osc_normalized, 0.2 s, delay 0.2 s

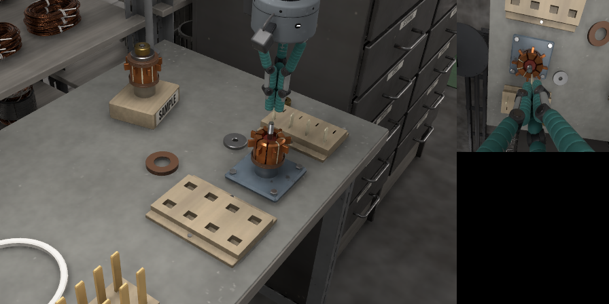R 571 84 141, 0 -1 -100, 68 74 -1, 3. Camera 247 849 689, 37 -69 -62, -86 -50 4

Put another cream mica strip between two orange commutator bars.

[0.000, 0.000, -0.033, 0.000, 0.000, 0.000, 1.00]
